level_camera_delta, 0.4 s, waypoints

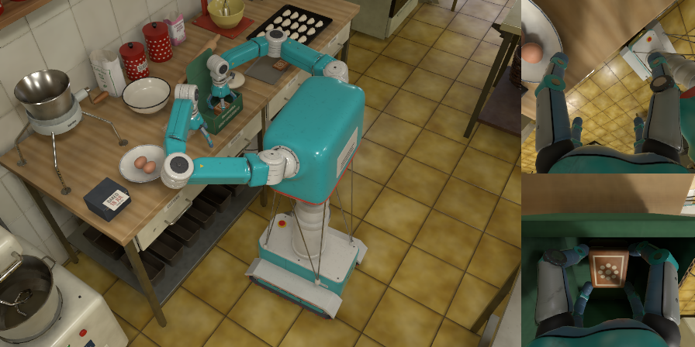R -203 1401 1589, 0 100 0, 18 0 -98, 73, tips 0 -43 123, 44 0 123, 0 44 123, -43 0 123. L -279 1278 1271, 0 100 0, 49 0 87, 126, tips 0 73 123, 73 0 123, 0 -73 123, -73 0 123. Base. Camera 1446, -2 76 65, 100 3 0

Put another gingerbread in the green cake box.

R500501500500500500504t500497500i502500500m500502500r497500500 L500500500 B500500500
